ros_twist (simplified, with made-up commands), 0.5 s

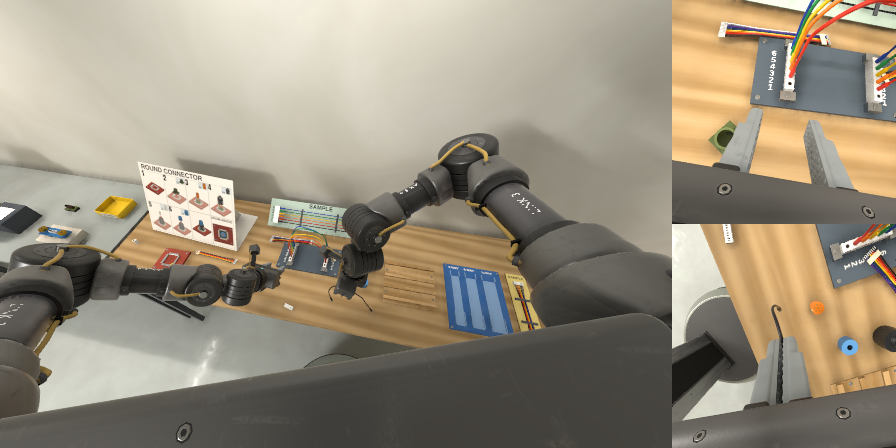R 367 -61 185, 10 19 -98, 90 -44 1, 2. L 487 150 116, 59 -25 -77, -40 -91 -1, 40. Base. Camera 123 -10 829, 59 -8 -80, -14 -99 0

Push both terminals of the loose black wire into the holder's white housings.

right_twist: {linear: {x: 0.128, y: 0.094, z: 0.134}, angular: {x: 0.01, y: 0.01, z: 0.13}}
right_gripper: {position: 0.000}
left_twist: {linear: {x: -0.016, y: -0.066, z: -0.015}, angular: {x: -0.02, y: 0.00, z: 0.00}}
left_gripper: {position: 0.040}
cmd_vel: {linear: {x: 0.000, y: 0.000}, angular: {z: 0.000}}
